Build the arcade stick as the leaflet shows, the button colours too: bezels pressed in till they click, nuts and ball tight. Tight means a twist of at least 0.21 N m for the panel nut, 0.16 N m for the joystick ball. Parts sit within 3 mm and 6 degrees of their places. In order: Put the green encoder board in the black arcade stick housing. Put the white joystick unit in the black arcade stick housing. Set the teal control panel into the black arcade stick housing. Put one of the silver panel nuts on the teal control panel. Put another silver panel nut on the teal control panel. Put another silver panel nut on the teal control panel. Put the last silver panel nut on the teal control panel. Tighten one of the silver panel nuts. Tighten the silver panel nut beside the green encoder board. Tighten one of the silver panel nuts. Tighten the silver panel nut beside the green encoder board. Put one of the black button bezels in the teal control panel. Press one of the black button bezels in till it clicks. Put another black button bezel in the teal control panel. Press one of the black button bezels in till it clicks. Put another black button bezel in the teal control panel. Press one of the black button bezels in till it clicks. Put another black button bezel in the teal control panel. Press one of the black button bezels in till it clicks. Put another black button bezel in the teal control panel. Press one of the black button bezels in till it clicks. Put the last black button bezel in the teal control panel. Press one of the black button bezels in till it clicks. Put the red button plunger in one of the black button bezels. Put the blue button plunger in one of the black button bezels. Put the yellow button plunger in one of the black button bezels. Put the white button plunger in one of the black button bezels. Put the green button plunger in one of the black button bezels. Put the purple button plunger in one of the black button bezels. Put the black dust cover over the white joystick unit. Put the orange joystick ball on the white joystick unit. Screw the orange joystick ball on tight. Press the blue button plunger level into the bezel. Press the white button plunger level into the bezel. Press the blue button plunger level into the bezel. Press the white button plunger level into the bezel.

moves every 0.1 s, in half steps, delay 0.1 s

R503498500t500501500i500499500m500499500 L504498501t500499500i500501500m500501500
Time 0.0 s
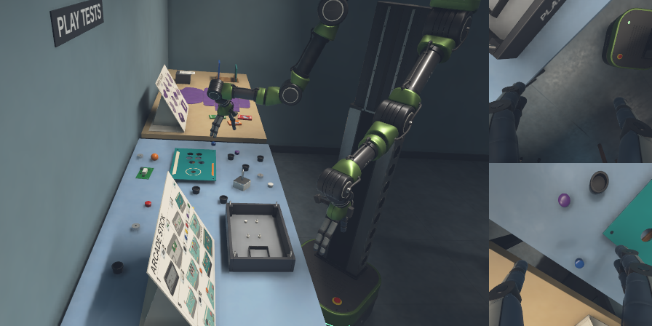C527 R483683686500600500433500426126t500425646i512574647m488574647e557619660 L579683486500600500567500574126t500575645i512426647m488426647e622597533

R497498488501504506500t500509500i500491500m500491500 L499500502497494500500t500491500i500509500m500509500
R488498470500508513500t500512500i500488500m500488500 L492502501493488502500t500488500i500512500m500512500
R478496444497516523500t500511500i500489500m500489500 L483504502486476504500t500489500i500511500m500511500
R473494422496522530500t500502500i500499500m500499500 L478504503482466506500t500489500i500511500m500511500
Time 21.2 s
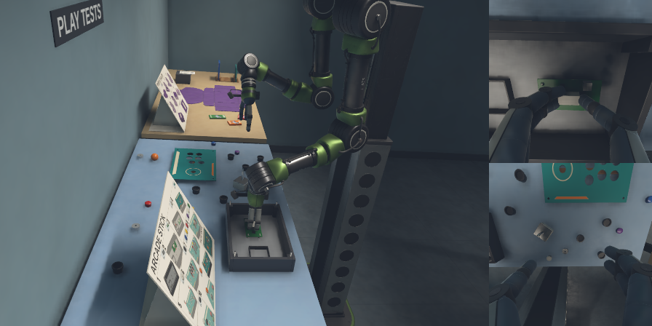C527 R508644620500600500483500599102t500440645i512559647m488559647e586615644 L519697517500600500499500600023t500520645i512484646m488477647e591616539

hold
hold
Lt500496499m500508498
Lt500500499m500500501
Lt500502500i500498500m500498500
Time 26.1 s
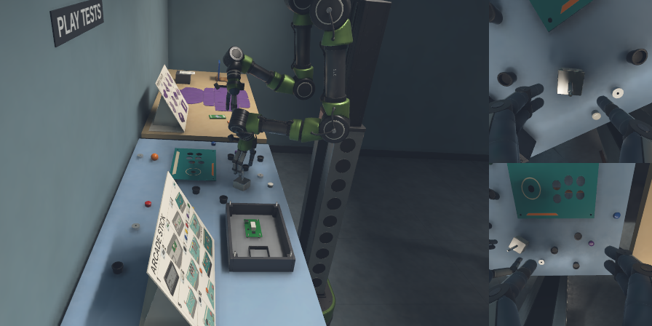C527 R492643646500600501483499599102t500440645i512559647m488559647e569615672 L510683592500600501553500585079t500549645i512452647m488452646e582615555

hold
hold
hold
hold
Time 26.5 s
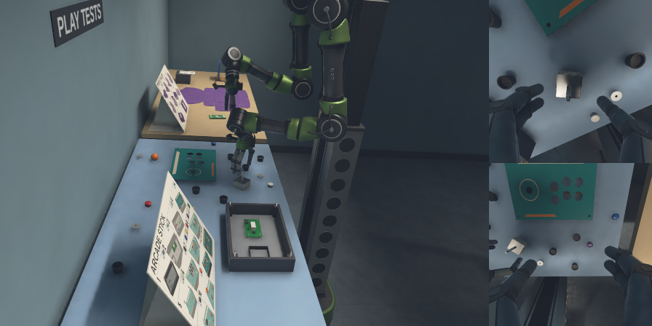C527 R490644648500600500483500599102t500440645i512559647m488559647e569615672 L508683594500600500553500585079t500549645i512452647m488452646e581615555

hold
hold
hold
hold
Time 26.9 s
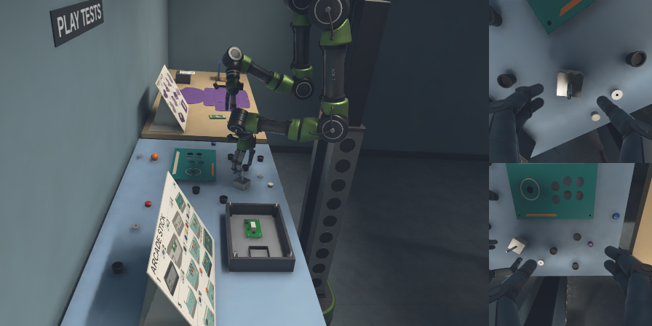C527 R491644647500600500483500599102t500440645i512559647m488559647e569615672 L509683593500600501553500585079t500549645i512452647m488452646e582615555

hold
hold
hold
hold
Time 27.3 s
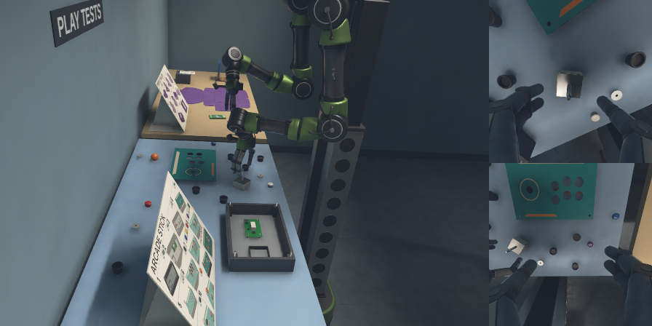C527 R491644648500600500483500599102t500440645i512559647m488559647e569615672 L509683593500600500553500585079t500549645i512452647m488452646e582615555

hold
hold
hold
hold
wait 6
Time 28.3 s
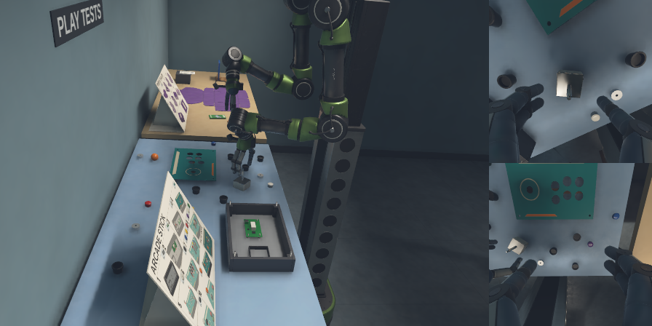C527 R491644648500600500483500599102t500440645i512559647m488559647e569615672 L509683593500600500553500585079t500549645i512452647m488452646e582615555

R485516503497502500500 L501524498t500495500i500505500m500505500
R465536508493504499500 L502548497500502500500
R440564514490504500500 L502570497t500495500m500505500
R421584519490504500500 L501574498t500495500i500505500m500505500
R410598520490504500500 L501564498t500495500i500505500m500505500
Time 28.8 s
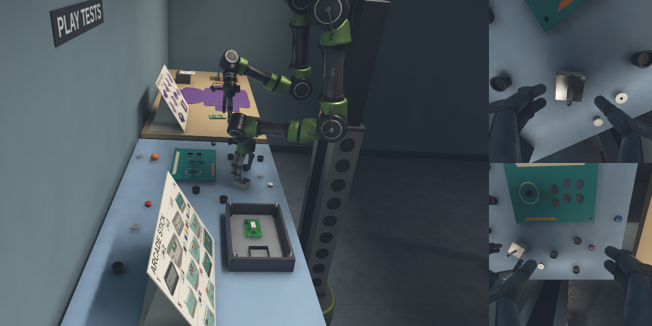C527 R485650649501600497485504599102t500440645i512559647m488559647e564616671 L509690593500600500554500584070t500544645i512457647m488457646e580615556

R404602521490506500500 L501548498t500495500i500505500m500505500
R403602522490506500500 L500528500t500495500i500505500m500505500
R404600521490506500500 L503512500t500495500i500505500m500505500
R409598522492506501500 Lt500495500i500505500m500505500
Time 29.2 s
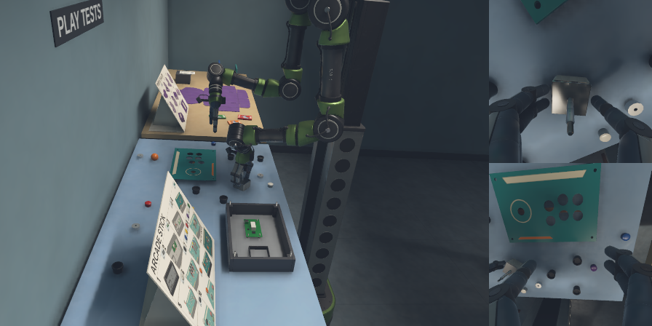C527 R469667652502600490488510599102t500440645i512559647m488559647e550617671 L508698593500600500554500584059t500538645i512462647m488462646e578615556

R413592520492506501500 Lt500495500i500505500m500505500
R428576517490506503500 Lt500495500i500505500m500501500
R446556513490504503500 Li500504499m500503499
R470534509493504502500 Lt500487497i500510498m500510498
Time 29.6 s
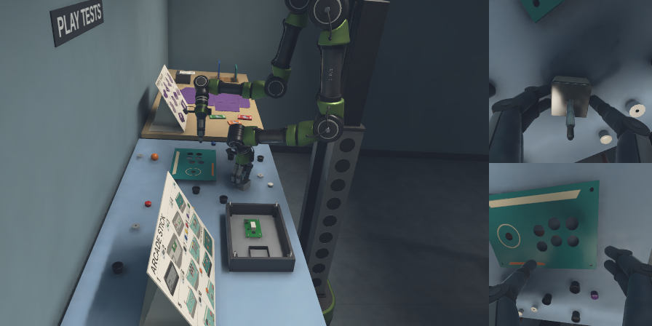C527 R455682655502599485491515598102t500440645i512559647m488559647e536615672 L509698593500600500554500584053t500535646i512465647m488465647e578615556

Lt500479494i500516496m500517496
R497504500 Lt500478493i500517496
R501498498500500500500 Lt500478494i500519496m500519497
Lm500519496
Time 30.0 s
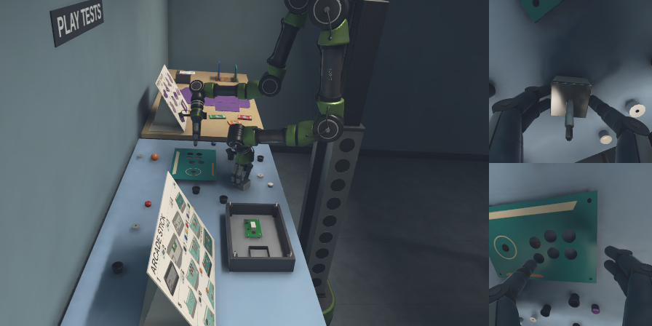C527 R452685656501598483492517598102t500440645i512559647m488559647e534615673 L509698593500600500554500584050t500533645i512466646m488466646e578615556

hold
L500490500
L500476500
L495462491500492500500
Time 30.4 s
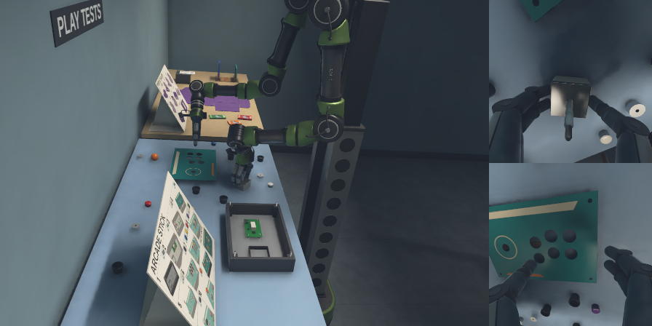C527 R452685656502598483492518598102t500440645i512559647m488559647e534615673 L509698593500600500554500584050t500533645i512466647m488466646e579615556

L483454476500476500500
L472448455500462500500
L466448437500454500500
L466448421498452499500
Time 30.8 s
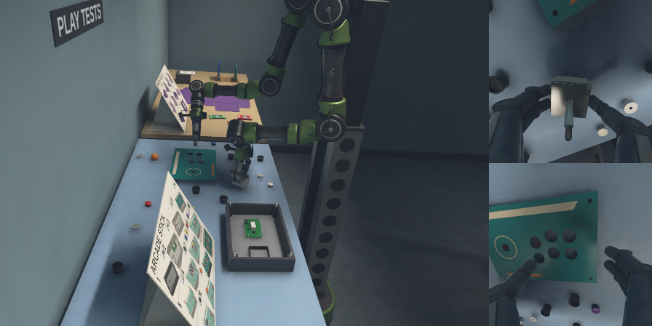C527 R452685656502598483492518598102t500440645i512559647m488559647e534615673 L505691588500600501542499591050t500533645i512466647m488466646e581615558

L470454412497452500500
L475458406497450500500
L482462401499450502500
L487466398499450502500
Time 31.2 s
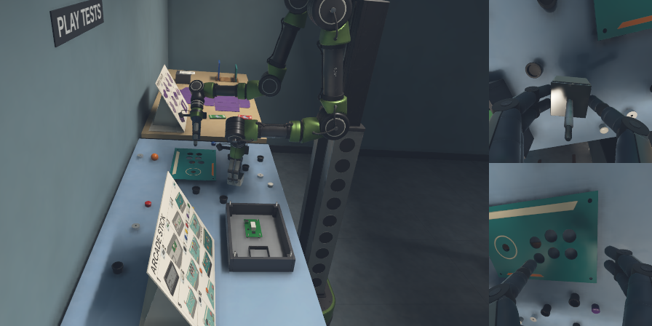C527 R452685656502598483492518598102t500440645i512559647m488559647e534615673 L501684576500600500519500598050t500533645i512466647m488466646e583614561

L493470397500452500500
L497476395498452499500
L500478395498450499500
L505482394497450500500
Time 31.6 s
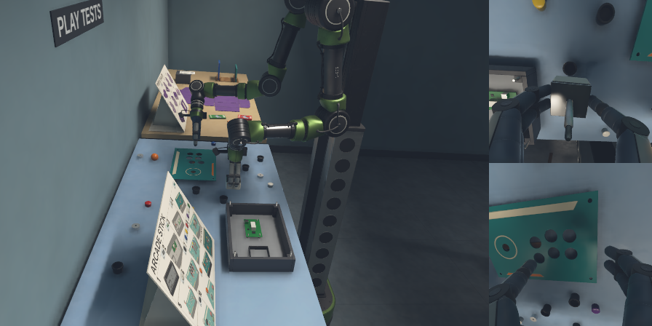C527 R452685656501598483492518598102t500440645i512559647m488559647e534615673 L499679558500600501488499599050t500533645i512466647m488466646e582614568

L508484394497450500500
L511486393497452500500
L514488393497450500500
L518492394498450499500
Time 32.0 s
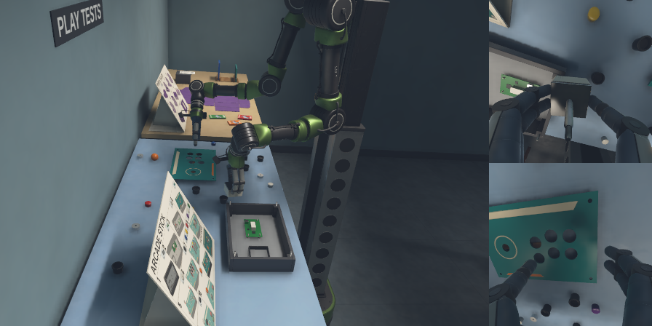C527 R452685656502598483492518598102t500440645i512559647m488559647e534615673 L500676540500600501461499592050t500533645i512466647m488466646e577615572

L521494394498450499500
L525498395498452499500
L528498394497452500500
L531502397497452500500
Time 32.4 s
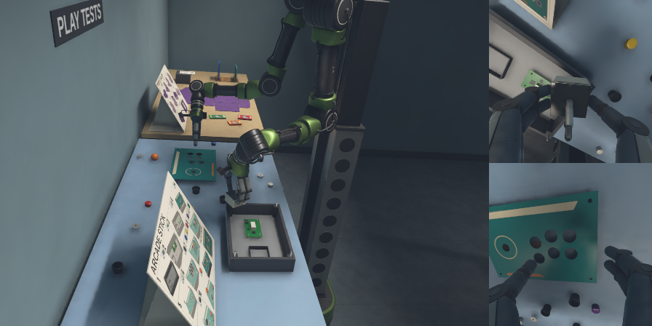C527 R452685656502598483492517598102t500440645i512559647m488559647e534615673 L503676523500600501437499578050t500533645i512466647m488466646e572616572

L535504398498450499500
L539506400498450499500
L544510402498450499500
L548512405498450499500
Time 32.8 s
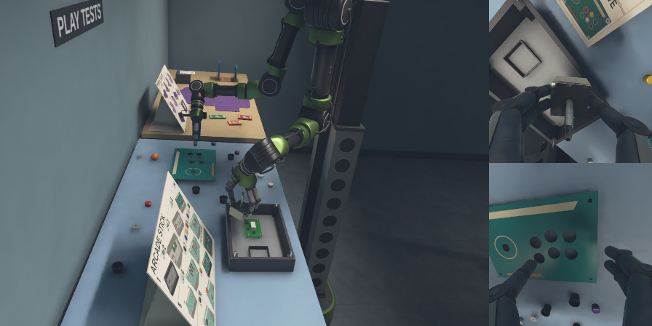C527 R452685656502598483492517598102t500440645i512559647m488559647e534615673 L508676507500600501418499557050t500533645i512466647m488466646e567616569

L554516410498450499500
L557518415498452499500
L559520426498452499500
L555518441497452500500
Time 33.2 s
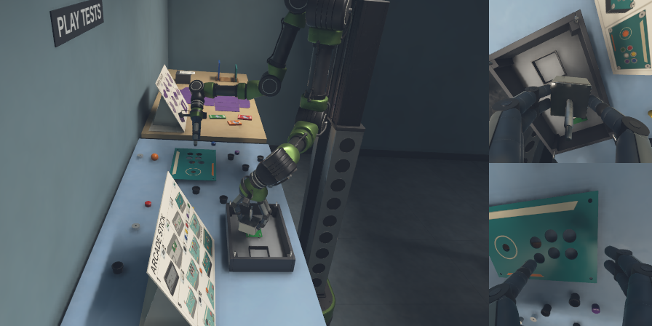C527 R452685656502598483492517598102t500440645i512559647m488559647e534615673 L516679492500600501405500533050t500533645i512466647m488466646e563617566

L546516458497450500500
L537512473497450500500
L527508486500450500500
L517504491500460500500
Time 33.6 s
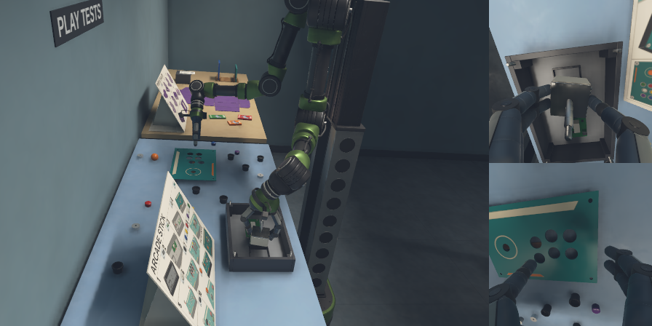C527 R452685656502598483492517598102t500440645i512559647m488559647e534615673 L524682485500600500400500505050t500533645i512466647m488466646e563617567

hold
R502500501 L504500498498488499500
hold
hold
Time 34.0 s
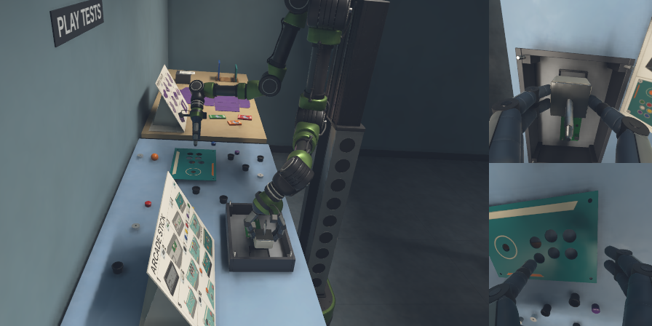C527 R452685656502598483492517598102t500440645i512559647m488559647e534615673 L525683484500600500400500491050t500533645i512466647m488466646e563617568

hold
hold
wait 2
L498518503500502500500
L492536504500504500500
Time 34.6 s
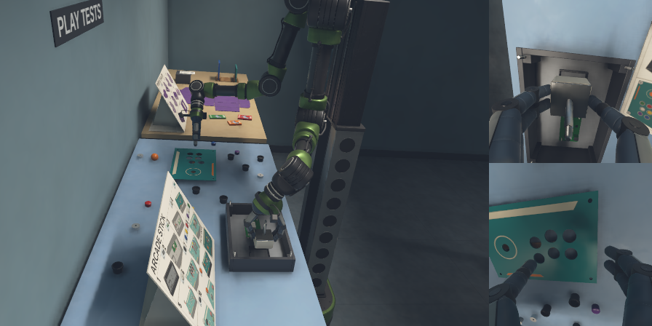C527 R452685656502598483492517598102t500440645i512559647m488559647e534615673 L525683484500600500400500490050t500533645i512466647m488466646e564616568

L492546504
L494542501
L499532502499502502500
L500522500
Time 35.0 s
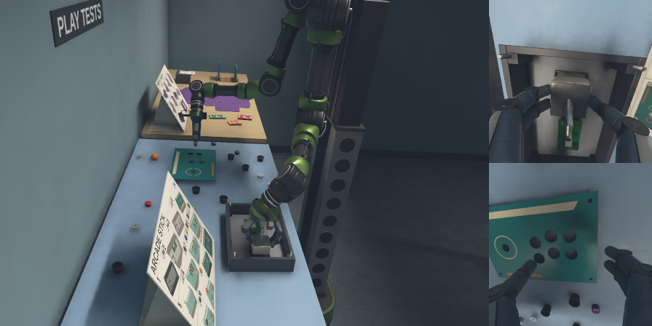C527 R452685656502598483492517598102t500440645i512559647m488559647e534615673 L523691484500600500400500492050t500533645i512466647m488466646e563617567

L502516501
L503514500500500500500
L503512500
L503512500
